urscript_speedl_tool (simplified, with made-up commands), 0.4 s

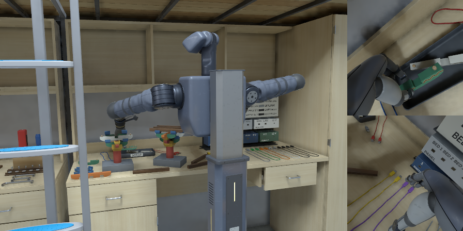R 352 321 1776, -13 96 -24, -59 12 80, 96, tips 15 -12 123, 21 106 124, 4 106 125, -13 107 122, -28 104 102. L -333 409 1832, 11 96 -27, 22 -29 -93, 6, tips 15 -31 125, 16 -59 126, 7 -45 64, -10 -43 57, -22 -41 52. Base. Camera 478, 0 11 99, 100 2 0

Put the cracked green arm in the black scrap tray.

right: speedl(in_tool([0.000, 0.000, 0.000, 0.00, 0.00, 0.00]), a=5)
right: rq_move(0)
right: set_thumb([0.000, 0.000, 0.000])
right: set_index([0.000, 0.000, 0.000])
right: set_middle([0.000, 0.000, 0.000])
right: set_ring([0.000, 0.000, 0.000])
right: set_little([0.000, 0.000, 0.000])
left: speedl(in_tool([-0.011, -0.016, 0.060, 0.09, 0.03, 0.02]), a=5)
left: rq_move(255)
left: set_thumb([0.000, 0.000, 0.000])
left: set_index([0.000, 0.000, 0.000])
left: set_middle([0.000, 0.000, 0.000])
left: set_ring([0.000, 0.000, 0.000])
left: set_little([0.000, 0.000, 0.000])
set_base([0.000, 0.000, 0.000])
